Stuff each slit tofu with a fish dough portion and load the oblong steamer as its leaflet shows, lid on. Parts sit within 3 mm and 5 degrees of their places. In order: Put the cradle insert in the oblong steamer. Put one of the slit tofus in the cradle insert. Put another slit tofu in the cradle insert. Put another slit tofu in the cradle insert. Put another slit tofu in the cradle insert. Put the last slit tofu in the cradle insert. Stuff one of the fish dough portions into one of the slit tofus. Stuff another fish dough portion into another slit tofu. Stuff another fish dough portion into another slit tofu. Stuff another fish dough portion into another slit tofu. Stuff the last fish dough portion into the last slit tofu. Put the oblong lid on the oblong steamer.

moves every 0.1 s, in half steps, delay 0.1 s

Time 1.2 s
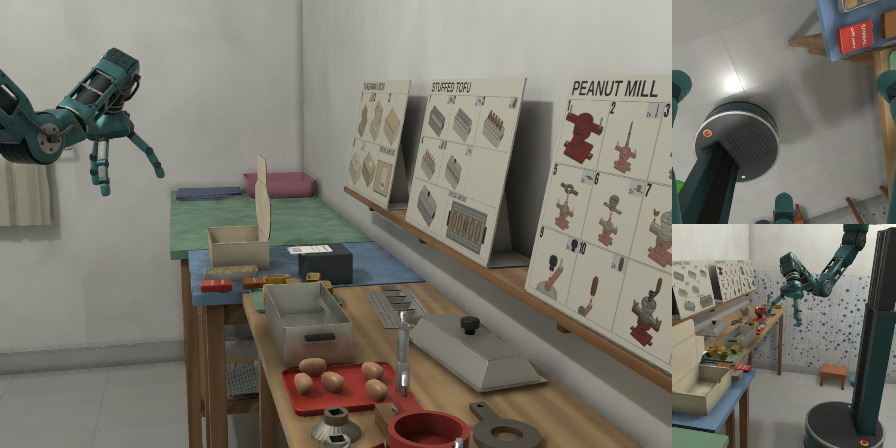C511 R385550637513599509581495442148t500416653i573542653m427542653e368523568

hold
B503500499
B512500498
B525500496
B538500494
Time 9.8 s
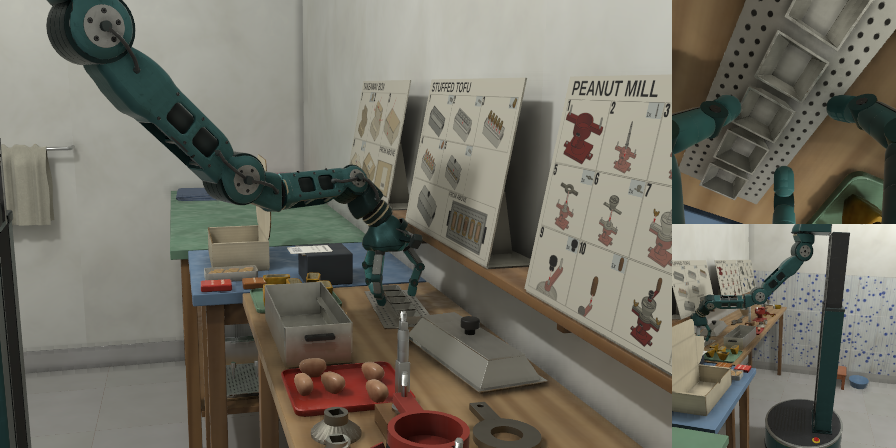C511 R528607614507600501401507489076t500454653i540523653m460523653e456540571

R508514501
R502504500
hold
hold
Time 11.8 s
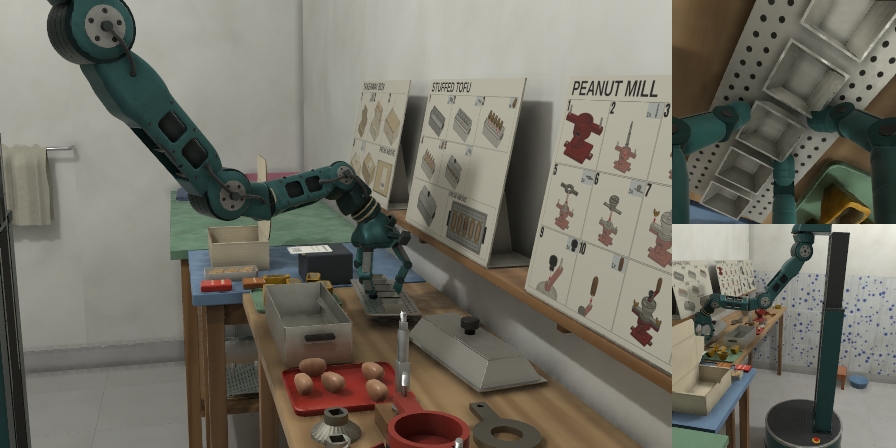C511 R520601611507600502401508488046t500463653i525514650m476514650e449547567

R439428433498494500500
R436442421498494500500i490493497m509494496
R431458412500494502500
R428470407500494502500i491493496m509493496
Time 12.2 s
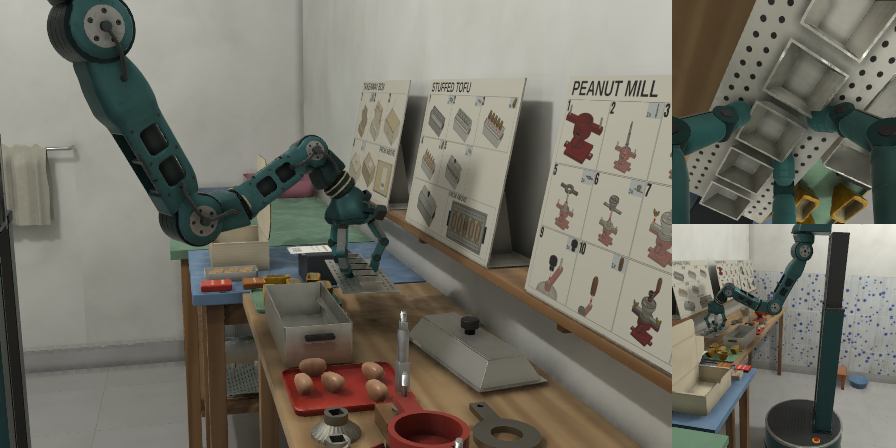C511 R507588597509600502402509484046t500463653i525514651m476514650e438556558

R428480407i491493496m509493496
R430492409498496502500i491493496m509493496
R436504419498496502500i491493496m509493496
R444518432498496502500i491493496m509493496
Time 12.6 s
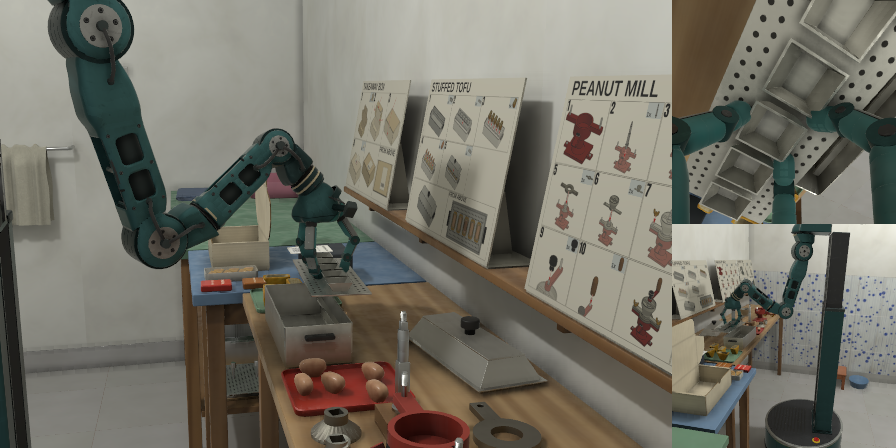C511 R491585577508600502402509480046t500463653i525514651m476514650e421564542

R455526449500496500500i491493496m509493496
R467530461i491493496m509493496
R478524475i491493496m508492496
R490512490i491492496m508492496
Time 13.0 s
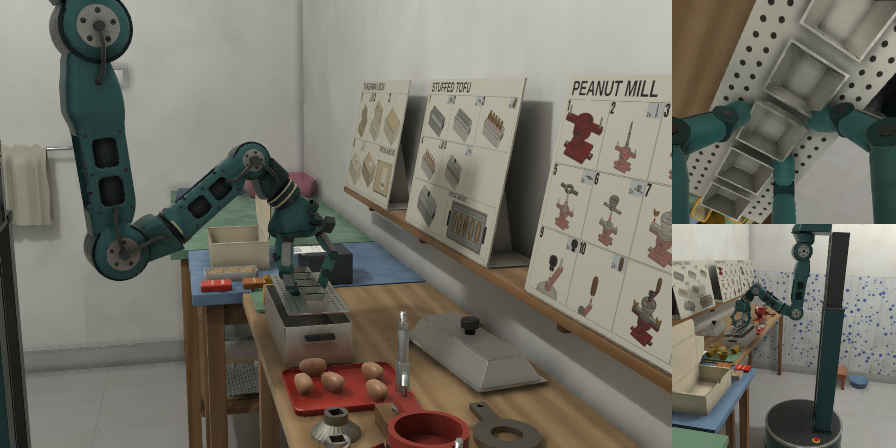C511 R484590569508600502403509478046t500463653i525514651m476514650e412565536

Ri491492496m508492496
Ri491492496m508492496
R500500500i491492496m508492496
R500504500i491492496m508492496
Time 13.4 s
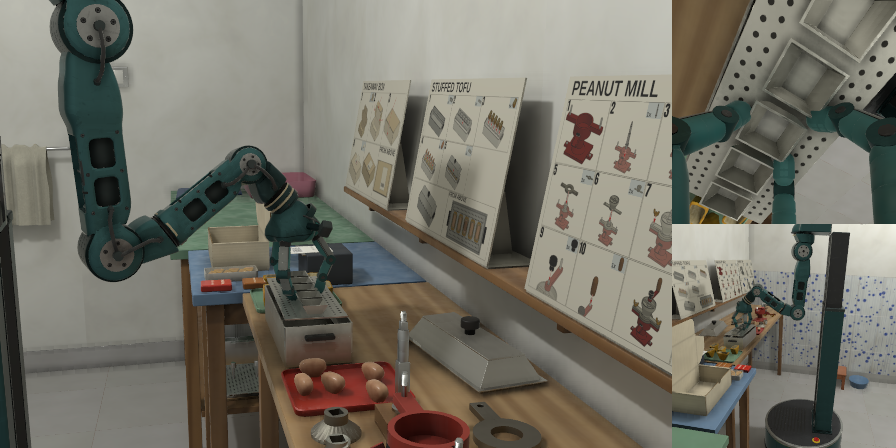C511 R483591569508600502403508479046t500463653i525514651m476514650e410565535

R500510498498498498500i491492496m508492496
R502516498499498496500i491492496m508492496
R500524500i492492496m508491496
R500528500i492492496m508491496
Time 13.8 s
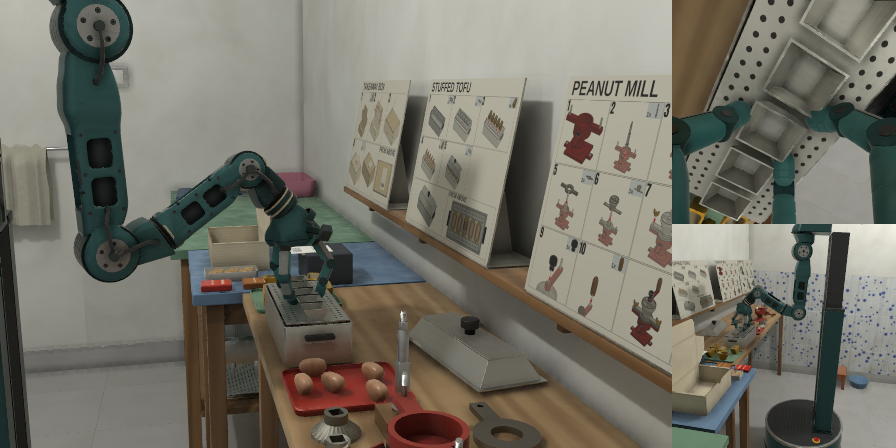C511 R483593568510599502403510478046t500463653i525514651m476514650e409565534

R500530500i492492496m507491496
R500526500i492491496m507491496
R500522500i492491496m507491496
R500516500i492491497m507491497
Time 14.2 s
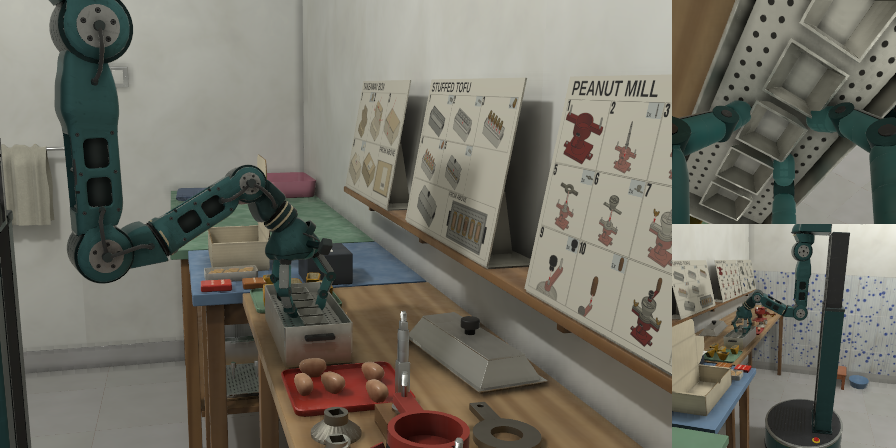C511 R483599568510599502403510478046t500463653i525514651m476514650e406565533

Ri492491497m507491497
Ri492491497m507491497
Ri492491496m507491496
Ri492491496m507491496
R498500500t500510497i496495498m504495498
Rt500501500i500499500m500499500
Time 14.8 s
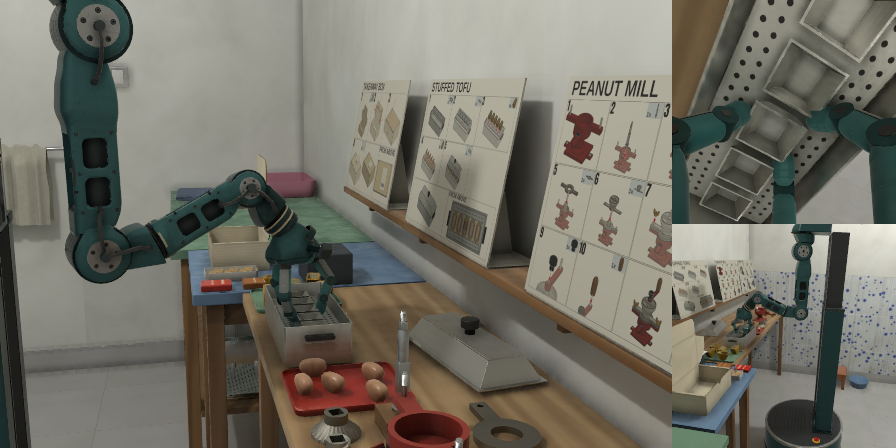C511 R483601568510599502403510478046t500463653i525514651m476514650e406565533

R496500499t500499500i501500500m499500500
Rt500499500i501501500m498501500
Rt500499499i502501500m498501500
Rt500499499i503502500m497502500
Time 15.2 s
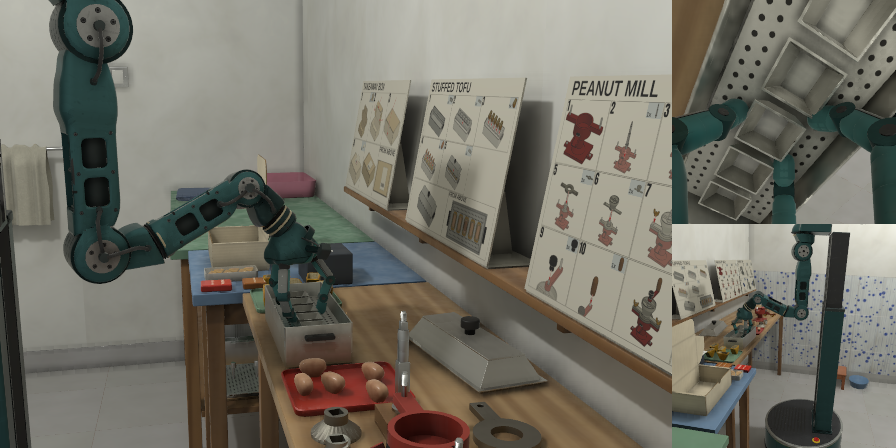C511 R483601568510599502403510478050t500459653i526515651m475515650e405565532

R500494500t500494499i511506501m489507501
R500478500t500493500i513508502m486508502
R500456500t500496500
R502438500t500501500i504502501m496502501
R502438500t500503500
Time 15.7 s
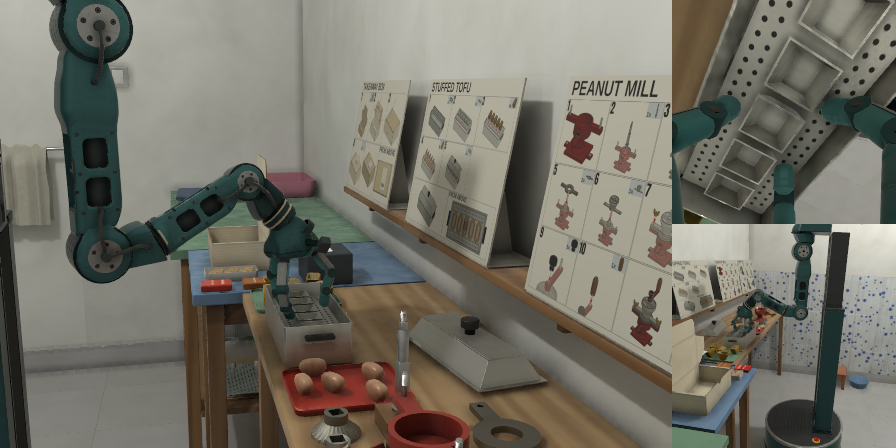C511 R483596568510599502403510478072t500453652i538522652m463522652e406565533

R504450501t500503500i499499500
R502470500
R502486500
hold
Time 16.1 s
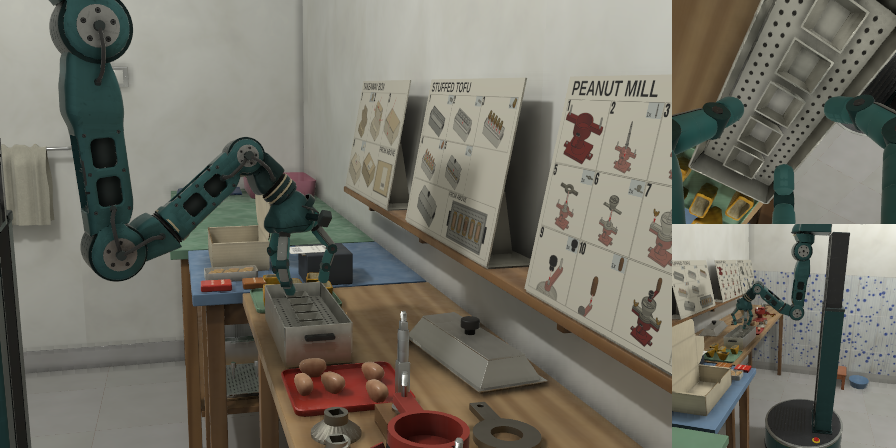C511 R483586568510599502403510478071t500456652i538522653m462522652e411565536

hold
hold
B496500500
B485500500
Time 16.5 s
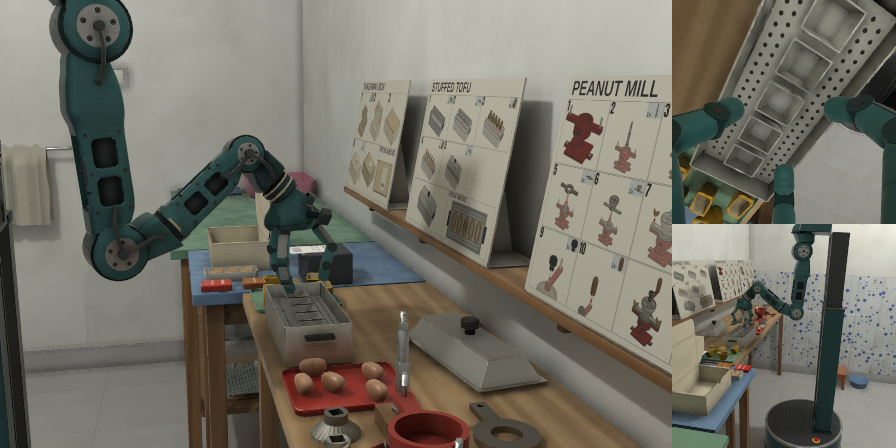C511 R483586568510599502403510478071t500456652i538522653m462522652e412565536

B469500500
B458500500
B456500500
B464500500
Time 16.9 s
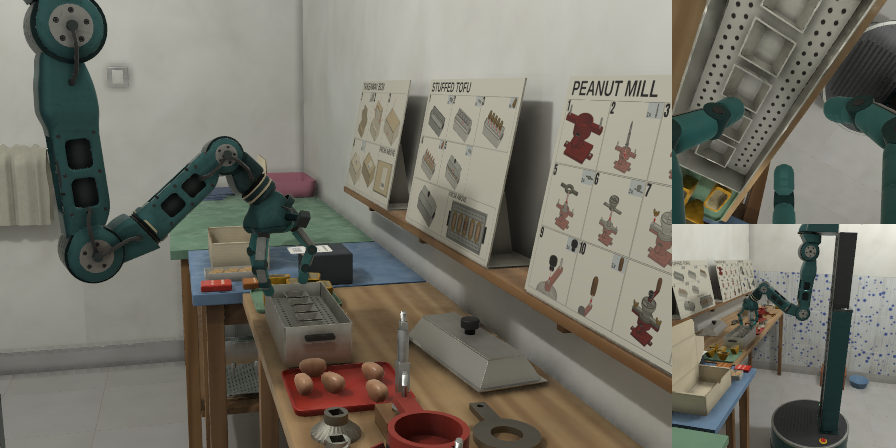C511 R471586565510600502403510478070t500456652i538522653m462522652e402565533

B480500500
B494500505
B501500517
B501500532
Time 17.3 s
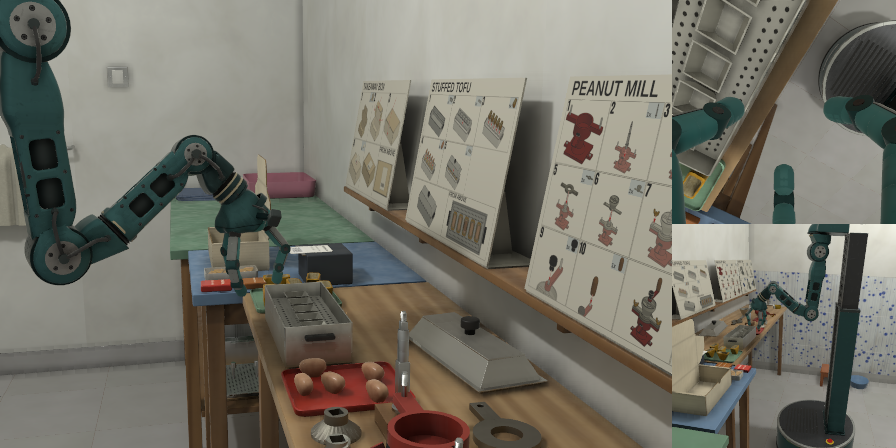C511 R464586564510599502403510476070t500456652i538522653m462522652e392565530

R496498501 B500500546
B499500558
B499500568
B499500574
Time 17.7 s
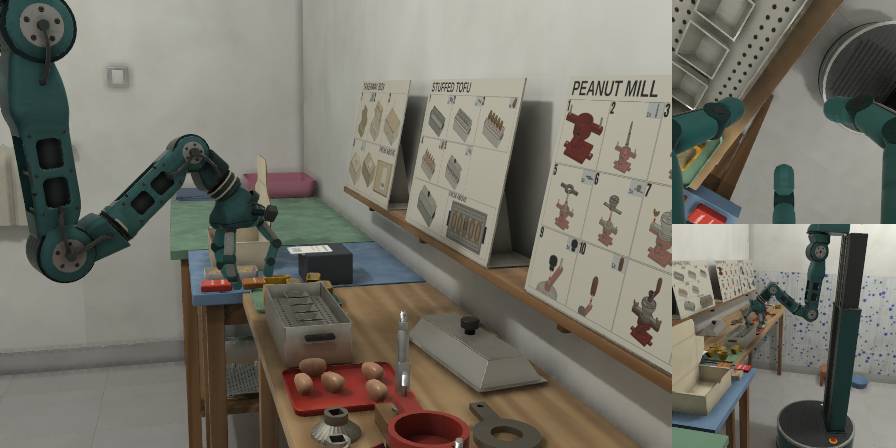C511 R456585576510599503407510464070t500456652i538522653m462522652e391565533

R504502503 B499500577
B499500578
B499500577
B499500572
